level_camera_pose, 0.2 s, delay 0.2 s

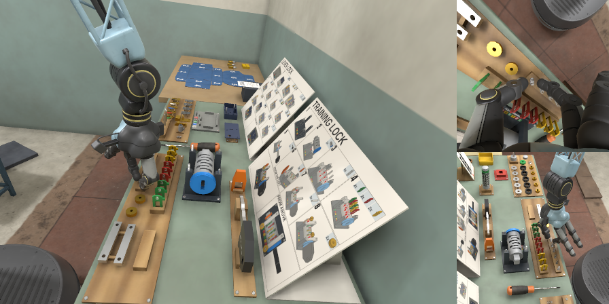R -178 451 525, -4 100 5, -69 -6 72, 16, tips 0 -21 176, 30 122 159, 0 18 178, -30 124 157. Camera 487, 7 54 84, 99 -12 0
R455613381496600505431494572016t500500500i500500500m500500500r500500500

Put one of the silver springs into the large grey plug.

R455613381496600504431494572003t500506500i500503497m500492500
